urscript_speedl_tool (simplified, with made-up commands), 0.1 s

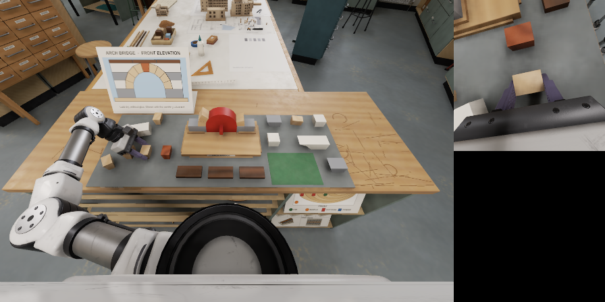R -346 602 418, 50 87 0, -1 0 -100, 49. Base. Head 0 55. Camera 631, 0 82 57, 100 0 0

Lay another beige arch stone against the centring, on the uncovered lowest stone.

speedl(in_tool([0.057, -0.005, -0.059, 0.00, -0.04, 0.00]), a=5)
rq_move(162)
set_base([0.000, 0.000, 0.00])
set_head([0.00, 0.00])
